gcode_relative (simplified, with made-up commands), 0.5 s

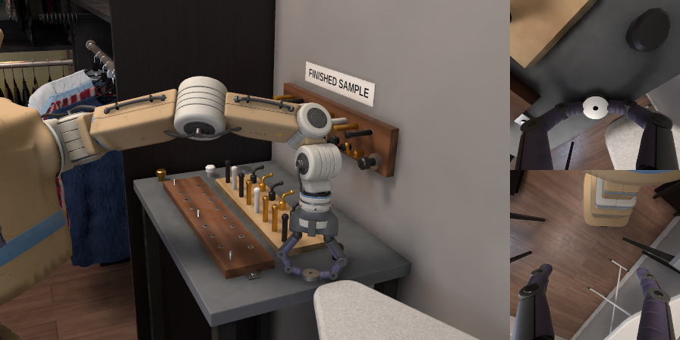R 324 -123 1105, 0 0 -100, 0 100 0, 126, tips 0 -74 146, 0 74 147. L 496 447 858, 4 -9 -100, 92 40 0, 28, tips 0 23 130, 0 -21 130. Base. Camera 919 -323 1423, -55 75 -36, 81 59 1

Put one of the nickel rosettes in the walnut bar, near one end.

T2 G91 G1 X0.0 Y0.4 Z-0.1 A-0.1 B0.0 C20.3 S13.7
